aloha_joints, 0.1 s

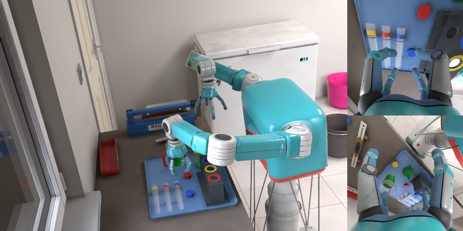R joints 98 65 -50 132 122 -101 5, 289 -187 234, 0 0 -100, 0 100 0, 126, tips 0 -73 123, 72 0 123, 0 72 123, -72 0 123. L joints 103 40 -82 88 -76 86 -60, 489 88 129, 0 0 -100, -61 -79 0, 54, tips 0 36 123, 31 0 122, 0 -31 122, -31 0 122. Torso joints 328. Base. Camera 594 1506 1134, -7 -88 -47, -98 14 -11
[1.801, 0.697, -1.437, 1.531, -1.321, 1.494, -1.046, 0.43, 0.000, 0.036, 0.123, 0.031, 0.000, 0.122, 0.000, -0.031, 0.122, -0.031, 0.000, 0.122, 1.712, 1.137, -0.879, 2.312, 2.128, -1.760, 0.082, 1.00, 0.000, -0.073, 0.123, 0.072, 0.000, 0.123, 0.000, 0.072, 0.123, -0.072, 0.000, 0.123, 0.328, 0.000, 0.000, 0.000]

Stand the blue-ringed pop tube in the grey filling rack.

[1.764, 0.630, -1.452, 1.462, -1.359, 1.466, -1.130, 0.49, 0.000, 0.038, 0.123, 0.037, 0.000, 0.123, 0.000, -0.037, 0.123, -0.037, 0.000, 0.123, 1.713, 1.136, -0.879, 2.312, 2.129, -1.759, 0.083, 1.00, 0.000, -0.073, 0.123, 0.072, 0.000, 0.123, 0.000, 0.072, 0.123, -0.072, 0.000, 0.123, 0.328, 0.000, 0.000, 0.000]
